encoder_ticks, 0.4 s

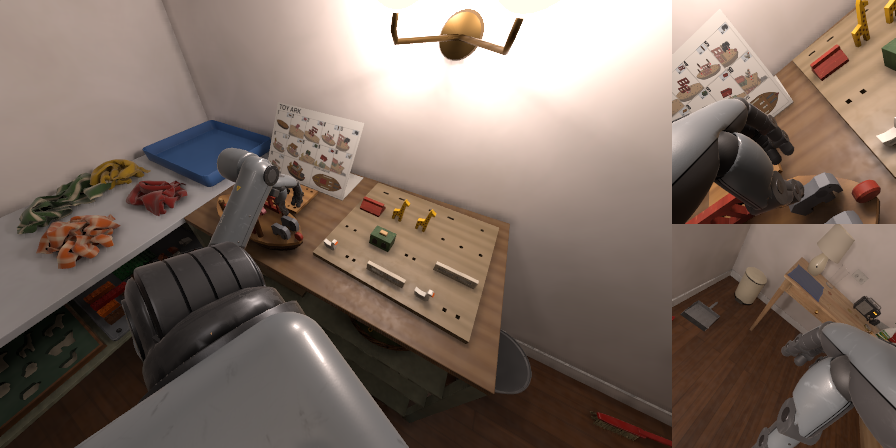R joints 82 120 -67 119 -101 95 -95, 420 -438 341, 0 0 -100, 36 -93 0, 96, tips 17 -13 122, 29 106 123, 6 107 125, -18 107 121. L joints -21 24 48 129 45 -88 -5, 322 565 143, 3 -2 -100, -95 -31 -2, 29, tips 17 -24 124, 26 -70 125, 6 -70 125, -13 -41 65. Torso joints 657. Base. Head 52 46. Camera 99 63 614, 43 55 -72, 78 -62 0
2981,3410,1289,3403,895,3130,972,96,17,-13,122,29,106,123,6,107,125,-18,107,121,1812,2320,2589,3515,2559,1048,1996,29,17,-24,124,26,-70,125,6,-70,125,-13,-41,65,657,0,0,2048,2634,2569

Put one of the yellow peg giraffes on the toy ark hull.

2981,3411,1289,3404,895,3129,971,96,17,-13,122,29,106,124,6,107,125,-18,107,121,1934,2471,2528,3347,2647,1036,1916,44,17,-16,123,26,-77,125,6,-77,125,-13,-41,66,657,0,0,2048,2634,2569
